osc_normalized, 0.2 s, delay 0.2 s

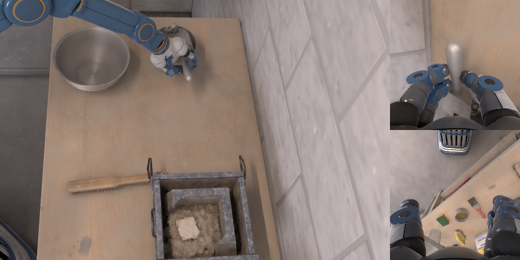R 447 26 1197, 0 0 -100, 0 100 0, 115, tips 0 -72 116, 15 70 117, -15 70 117. L 359 801 995, 39 48 -79, -40 -68 -61, 11, tips 0 18 116, 15 -16 117, -16 -15 117. Camera 851 60 2134, -25 45 -86, 76 64 12

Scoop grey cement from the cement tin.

[0.000, 0.000, 0.000, 0.000, 0.000, 0.000, -1.00, 0.000, 0.000, 0.000, 0.000, 0.000, 0.000, 0.000, 0.000, 0.000, 0.014, -0.009, -0.015, 0.061, 0.095, -0.004, 1.00, 0.000, 0.000, 0.000, 0.000, 0.000, 0.000, 0.000, 0.000, 0.000]
